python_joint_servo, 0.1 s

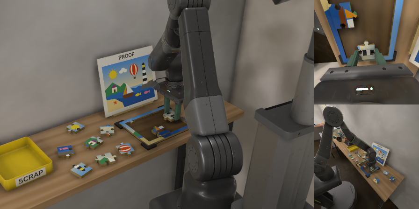R joints 14 44 90 0 46 -113, 520 -179 31, 0 0 -100, 99 16 0, 47. Torso joints 418. Base. Camera -574 586 822, 73 -47 -49, -51 -86 5
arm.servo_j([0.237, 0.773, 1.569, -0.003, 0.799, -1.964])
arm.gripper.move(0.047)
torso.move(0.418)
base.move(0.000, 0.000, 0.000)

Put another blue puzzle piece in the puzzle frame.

arm.servo_j([0.238, 0.780, 1.570, -0.003, 0.791, -1.965])
arm.gripper.move(0.041)
